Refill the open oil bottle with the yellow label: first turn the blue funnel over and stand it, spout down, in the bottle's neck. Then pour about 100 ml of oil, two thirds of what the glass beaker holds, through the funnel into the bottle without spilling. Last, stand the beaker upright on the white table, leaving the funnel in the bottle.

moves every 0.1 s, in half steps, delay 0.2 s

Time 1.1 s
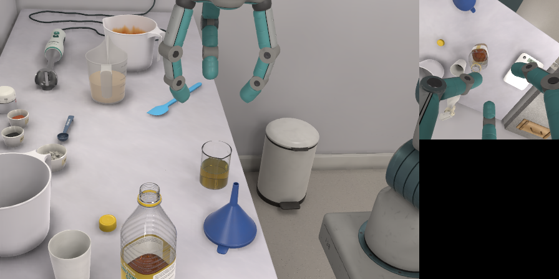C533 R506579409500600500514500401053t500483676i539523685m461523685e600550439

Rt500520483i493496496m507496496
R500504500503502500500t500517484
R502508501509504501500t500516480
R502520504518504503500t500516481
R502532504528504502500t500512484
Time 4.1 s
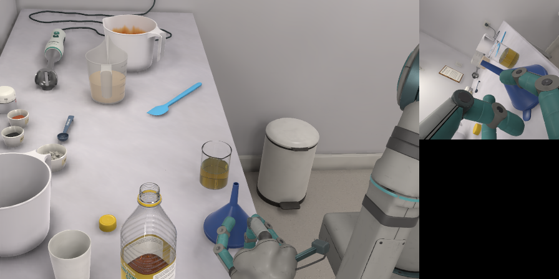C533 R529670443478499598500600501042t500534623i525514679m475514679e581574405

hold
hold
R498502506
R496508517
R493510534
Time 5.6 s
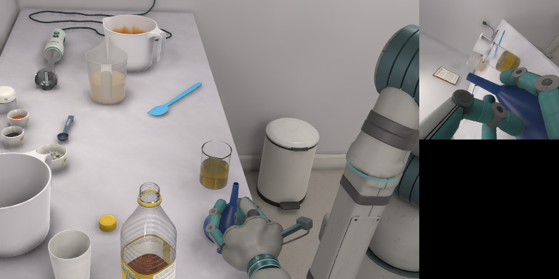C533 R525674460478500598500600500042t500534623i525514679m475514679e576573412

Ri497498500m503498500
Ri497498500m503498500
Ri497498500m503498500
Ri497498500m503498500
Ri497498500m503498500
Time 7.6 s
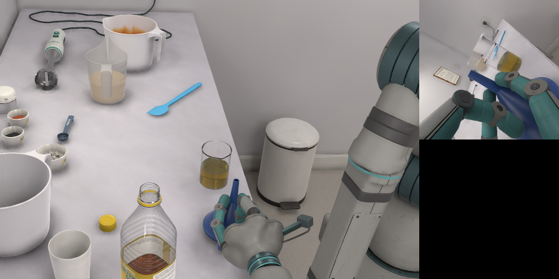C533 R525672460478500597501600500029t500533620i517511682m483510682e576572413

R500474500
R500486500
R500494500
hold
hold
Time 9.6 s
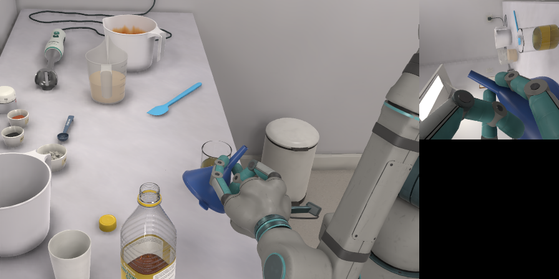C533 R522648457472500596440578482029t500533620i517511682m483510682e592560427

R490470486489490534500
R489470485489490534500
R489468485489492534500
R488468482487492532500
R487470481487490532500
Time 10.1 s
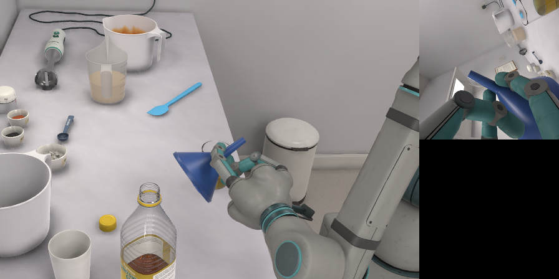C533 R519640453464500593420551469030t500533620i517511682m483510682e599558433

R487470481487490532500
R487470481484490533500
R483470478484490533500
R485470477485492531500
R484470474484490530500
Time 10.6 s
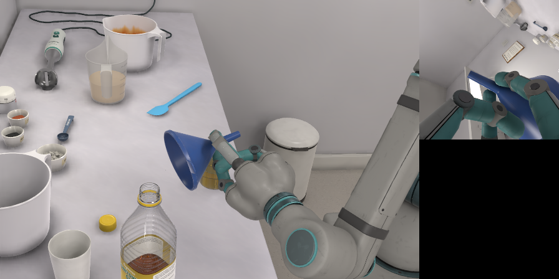C533 R515631447455500589412518456029t500533620i517511682m483510682e604557438

R484472474482490532500
R481472475482490532500
R481474475481490531500
R482474473481492531500
R481474472482492529500
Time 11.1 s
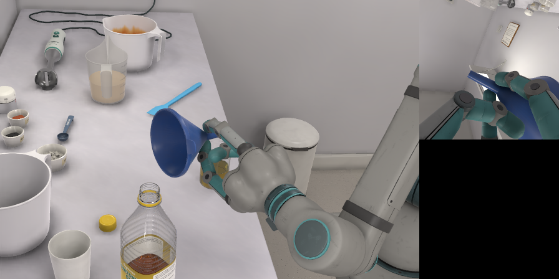C533 R510623440448500585416484448029t500533620i517511682m483510682e607556441

R481476472480490528500
R482478470479490529500
R480480469479490529500
R480482469478490528500
R480482469478490528500
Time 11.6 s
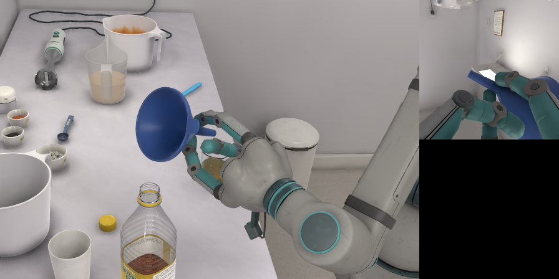C533 R505617431441500581430451448029t500533620i517511682m483510682e608556441

R481484472479490527500
R481484472479490527500
R481486472476490527500
R481488472474490526500
R482488473475490524500
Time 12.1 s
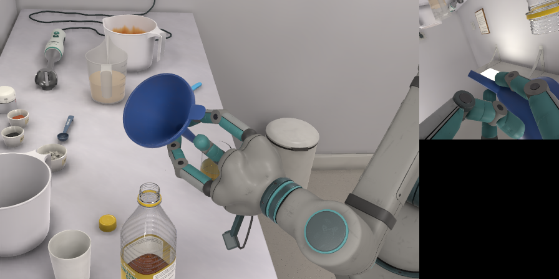C533 R499612423434500575451425457029t500533620i517511682m483510682e607556441

R482490473475492524500
R482494473474492526500
R484496474474490526500
R486498475474488523500
R486502475474488523500
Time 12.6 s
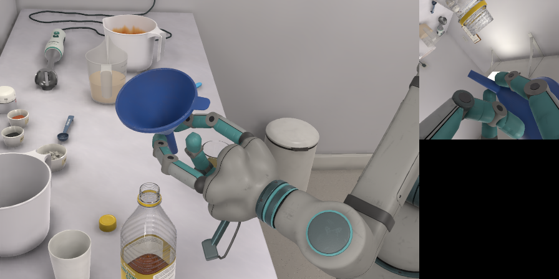C533 R494610415428501569475407475029t500533620i517511682m483510682e606557439

R484508474475490522500
R484514474477490518500
R488516482485492511500
R494518491492494504500
R497512498
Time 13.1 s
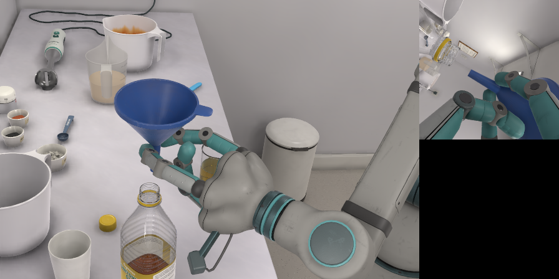C533 R489612408421501562496400496029t500533620i517511682m483510682e605558438

hold
hold
hold
R500502500500500497500t500501503
R498506499498500496500t500501500
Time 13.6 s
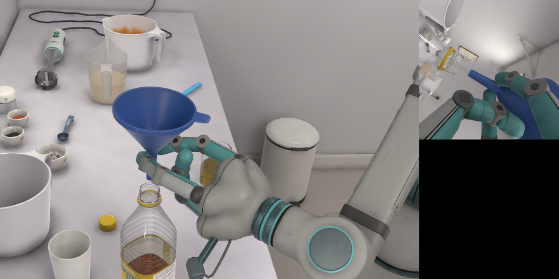C533 R488614407420502560497400498029t500533620i517511682m483510682e604559438

R497514498496500495500t500500499
R498522499496500495500
R500528500
R500530500t500500501
R500530500
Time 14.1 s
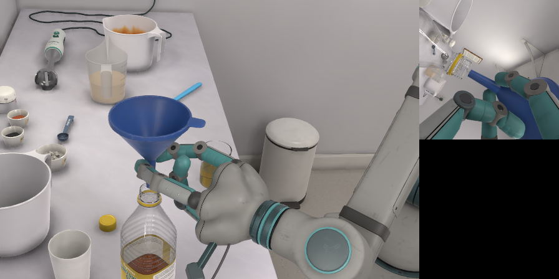C533 R488618407420506560493400501029t500534620i517511682m483510682e604559437

R500528500
R500522500
R500514500
hold
hold
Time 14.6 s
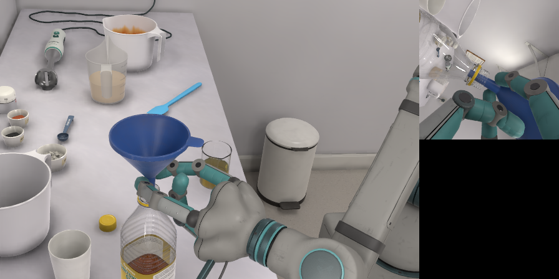C533 R488625406420506560493400501030t500534621i517511682m483510682e602560434

hold
Rt500500499i508504500m492504500
Ri508505500m492505500
Rt500500501
Ri510506501m491506501
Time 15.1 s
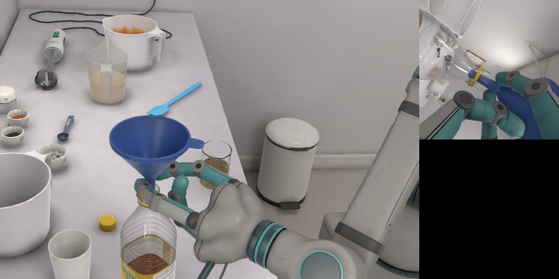C533 R488626406420506560493400501033t500534621i520512682m481511682e601560434

Rt500500502i512507501m488507501
Rt500500502i513507502m487507502
Ri514508502m486508502
Ri514508501m486508501
Ri513508500m487508500
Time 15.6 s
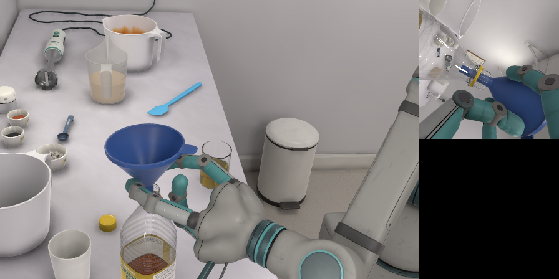C533 R488626406420506560493400501058t500534623i536521684m465521684e601560434

Ri511507499m489507499
Ri510506498m489506498
Ri509505498m490506498
R501500498i507504497m492504497
R510500493i504502497m495503497
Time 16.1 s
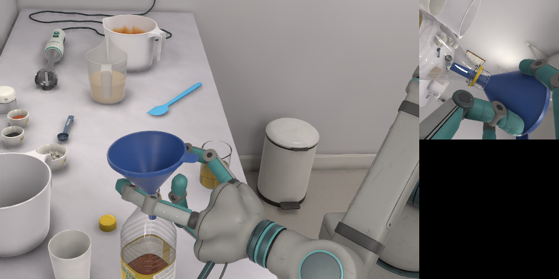C533 R488626406420506560493400501086t500534624i554532683m446531683e601560434

R522500483
R538502471i502500498m499501498
R548502463m499500499
R542502468
R529500479
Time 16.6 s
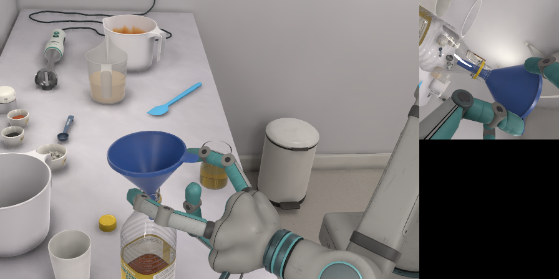C533 R495626401420506560493400501095t500534623i560534680m440535679e602560433

R515500489
hold
hold
hold
R510496493496500499500t500488519i481489500m519489500
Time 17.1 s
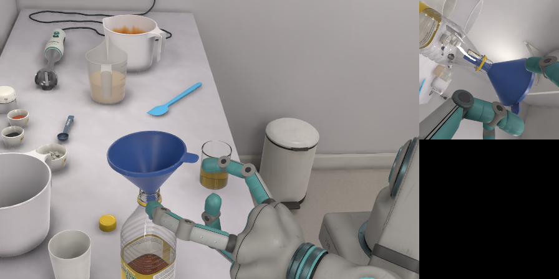C533 R500626397420506560493400501096t500534623i561534679m440535679e603560432

R524488487493500500500t500452546i489494500m511494500
R538466488488500499500t500414550
R548444497484500498500t500426533
R548430519478502497500t500463511
R541428539475506497500t500487501
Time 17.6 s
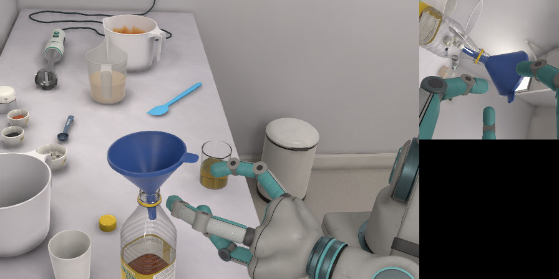C533 R506621395420511559492401508075t500471674i549528679m451528679e606559435

R528442547473512493500
R515460545471516492500
R509472543470520491500t500497501
R509478543470520491500t500498501
R507482546471520492500
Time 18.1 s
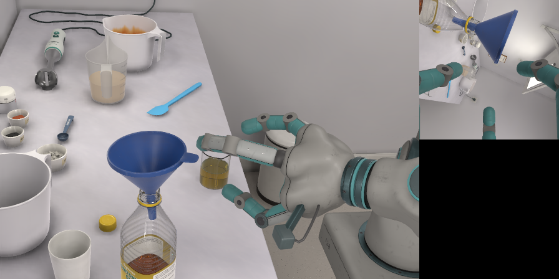C533 R515607406426530560489406533093t500445678i550528679m451528679e615557455

R504486550471520492500
R505492552471520489500
R504498557471520489500
R503504561473522490500
R503508566473522490500
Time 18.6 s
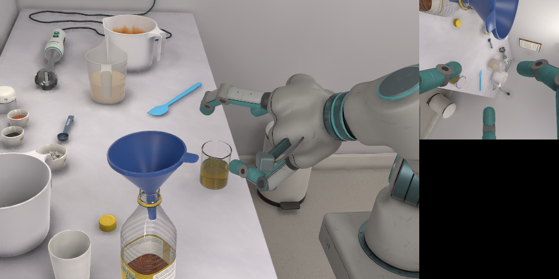C533 R517604420442554561490421561094t500443679i550528679m451528679e621558463

R500512569473520490500
R501518572473520490500
R501526574473522490500
R500532576474522489500
R497536577474522489500
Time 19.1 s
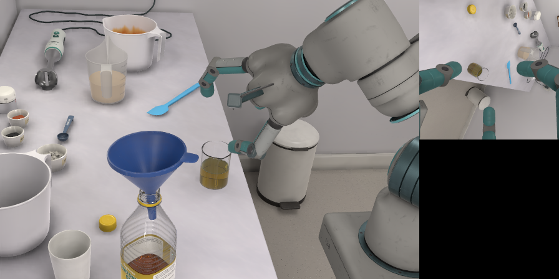C533 R518609439460575553498441581094t500443679i550528679m451528679e631560466

R496542578475522490500
R497550581475522490500
R497556584475522490500
R497560584475522490500
R496564583477522491500
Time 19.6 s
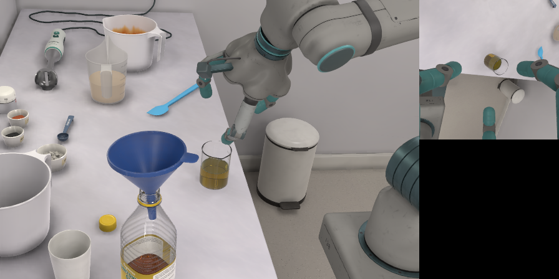C533 R518622460479590538512464592094t500443679i550528679m451528679e639559457

R494568581477524491500
R495570580477524491500
R496572575477524491500
R496572571479526492500
R497568567479526492500
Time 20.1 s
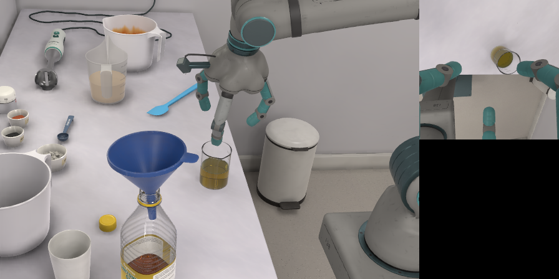C533 R517640482494598518531485594094t500443679i550528679m451528679e627556444

R496566561479524492500
R495564555481524492500
R497560549483524493500
R497544535491518496500
R498528520500510500500
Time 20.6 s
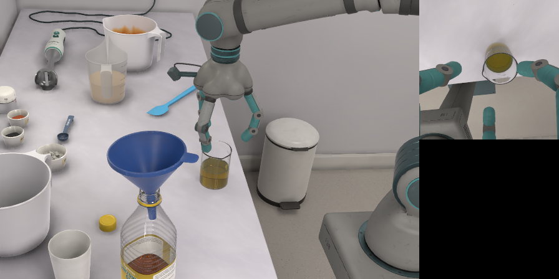C533 R516659499504600497552501585094t500443679i550528679m451528679e603556448

R499512509
hold
hold
hold
hold
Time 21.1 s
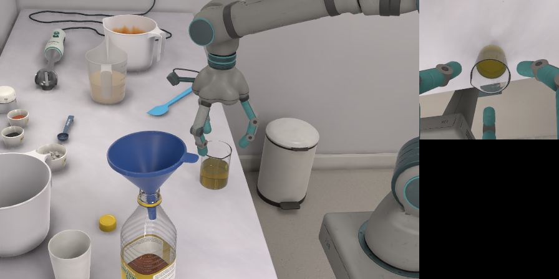C533 R516665503504600494558502581094t500443679i550528679m451528679e597557451

R500512500500496500500t500513500i489494500m511494500
R500528500500492500500
R500548500500492500500t500513500i489494500m511494500
R500560500t500513500i489494500m511493500
R502552501t500513500i489494500m511493500
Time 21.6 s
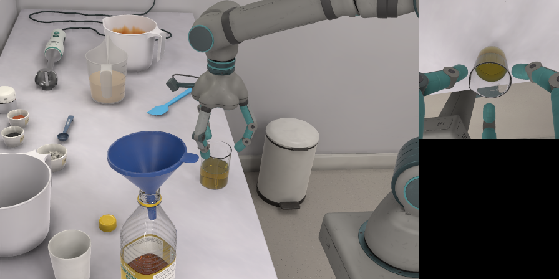C533 R516669503504600495555502584073t500455679i541523679m460524679e596557452

R502534501500500500500t500504498i495497498m505497498
R503522500t500511494i486492493m515492493
Rt500519491i477487488m525486487
Rt500521491i474486488m527485487
Ri475486489
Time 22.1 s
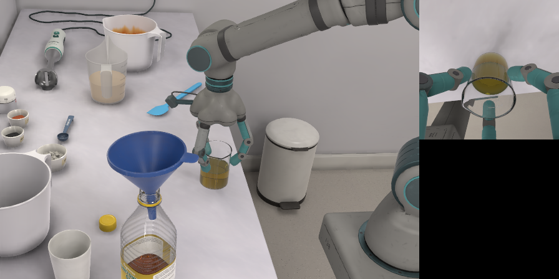C533 R516678503504600495554502584063t500460679i536520678m464521679e592559453

hold
hold
hold
hold
hold
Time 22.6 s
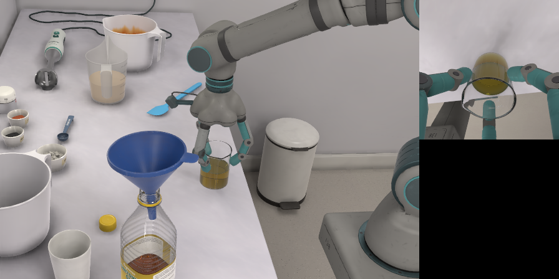C533 R516678503504600495554502584062t500461678i536520678m464521678e592559453

R501498498
R501490498
R500474500
R499458502
R499462502
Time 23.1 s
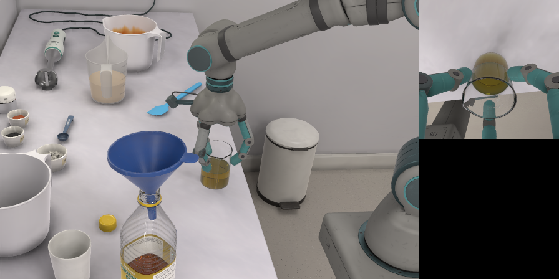C533 R516677502505600495554502584062t500461678i536520678m464521678e592559453

R500476500
R500488500
hold
hold
R500498500
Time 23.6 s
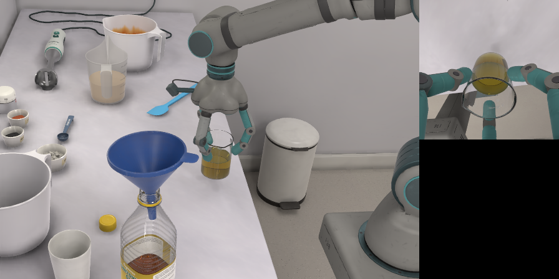C533 R516670503504600495554502584062t500461678i536520678m464521678e595558452

R500496500
R496490499
R490480500
R478464497502496501500
R468450490506492502500
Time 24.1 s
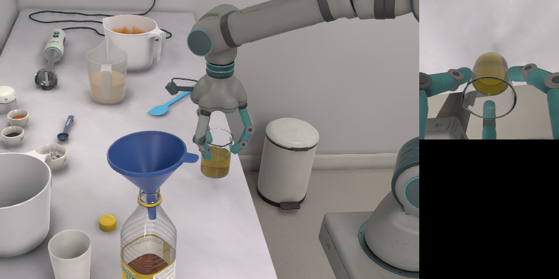C533 R515669502505600495554502584062t500461678i536520678m464521678e595558452

R458438483512486504500
R452430474518478505500
R448422463519474508500
R447422457520474509500
R449424451520476509500
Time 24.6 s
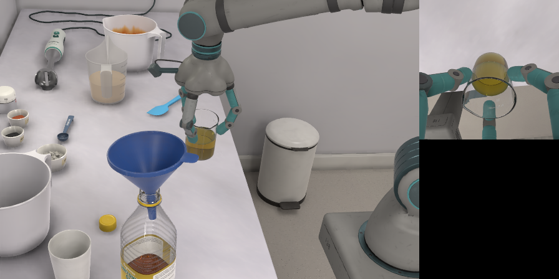C533 R505653498501600506542494591062t500461678i536520678m464521678e597556449

R450426445517476510500
R451428441515478510500i474487488
R453430438514480512500
R456434434514480512500
R458436431514480512500
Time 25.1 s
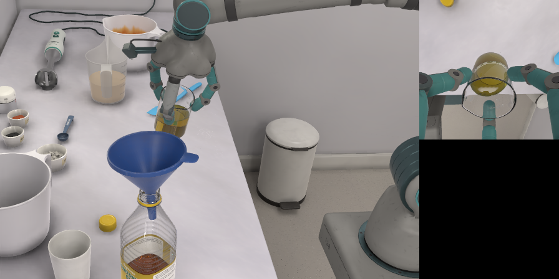C533 R490633484488597522522481596062t500461678i536521678m464521679e602554446

R460436428514480512500
R463438425514480512500
R467444423511480512500
R466446420510480514500
R468446416511480515500
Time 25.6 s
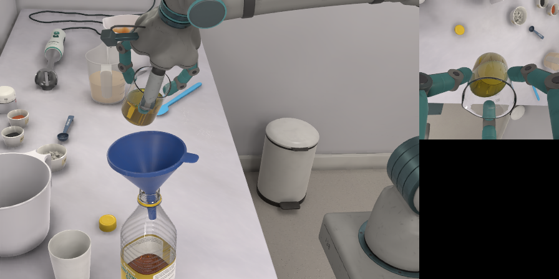C533 R478615464473591532506469595062t500461678i535521678m464521679e605554444

R474450413511480515500
R477454411511480515500
R480458410510482517500
R487466408511488520500
R491472408511494520500
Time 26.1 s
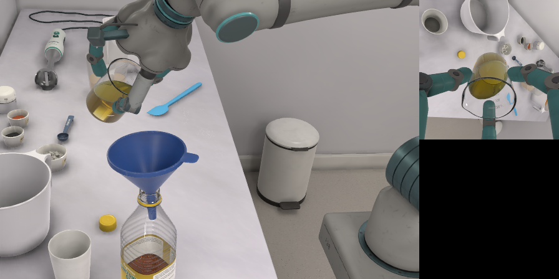C533 R470601440455582534494458591062t500461678i535521678m464521679e606553443

R501486420508498516500
R509498435506500512500
R512504459504500508500
R512506479
R507504493
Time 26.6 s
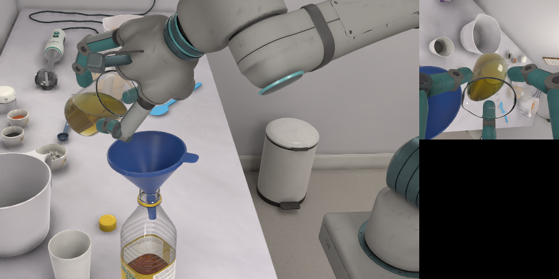C533 R469597418442571539497450586062t500461678i535521678m464521679e605554441

R503502500
hold
hold
hold
hold
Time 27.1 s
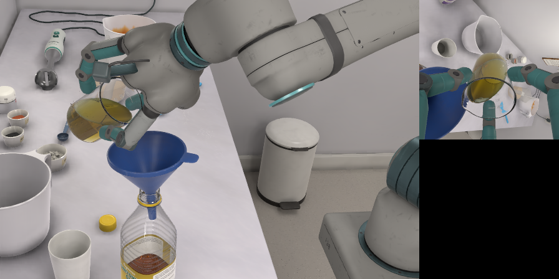C533 R471598416442571539497450586062t500461678i535521678m464521679e606554442

R500498500502500501500
hold
hold
hold
hold
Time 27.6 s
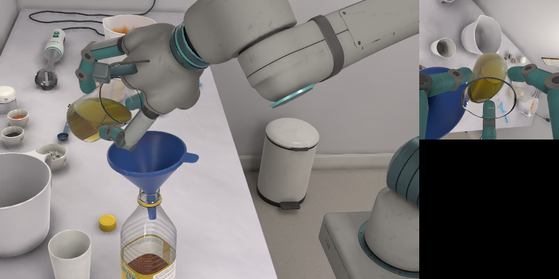C533 R471598416441571540497449586062t500461678i535521678m464521679e606554442

hold
hold
hold
hold
R502500501504500505500
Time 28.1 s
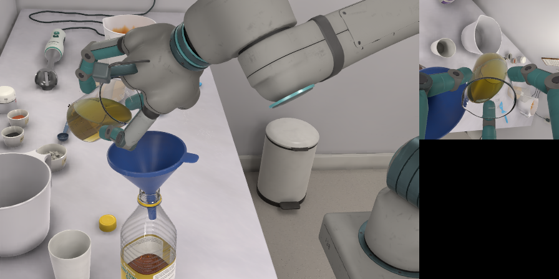C533 R471598416441571540497449586062t500461678i535521678m464521678e606554442

R503502500506498509500
R501504498506498512500
R501504498506500512500
R501502498506500509500
R501502498504498508500
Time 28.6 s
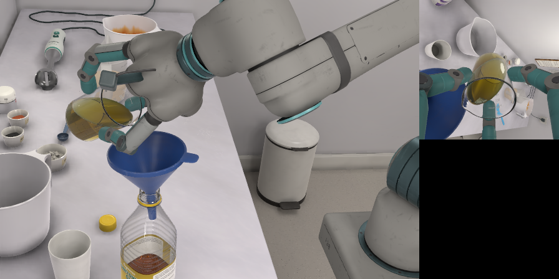C533 R471598417436565542500446584062t500461678i535521678m464521678e608554443

R503500500504498508500
R503498500504500508500i475485488
R501500498503500507500
R501500498504500505500
R503498500505500506500
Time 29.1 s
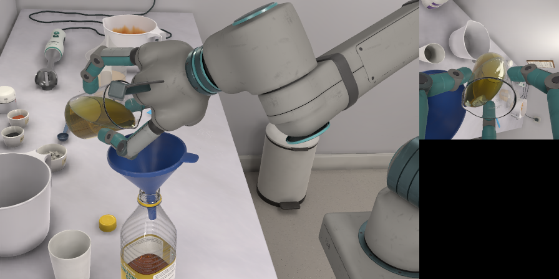C533 R471598416432558544504443582062t500461678i536521678m464521678e610555444

R503498500504500508500
R501500498503500507500
R501500498505500506500
R503500500505500506500
R503498500503500507500
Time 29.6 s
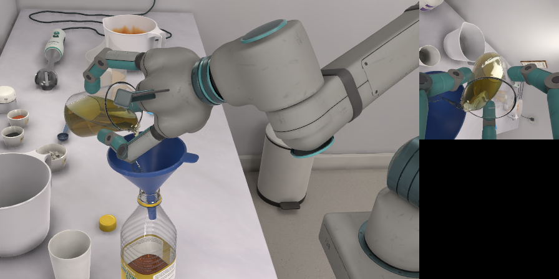C533 R471599416428553546507440580062t500461678i536520678m464521678e611556445

R503498500503500507500
R503498500505500506500
R501498498505500506500
R501498498504500508500
R503498500504500508500
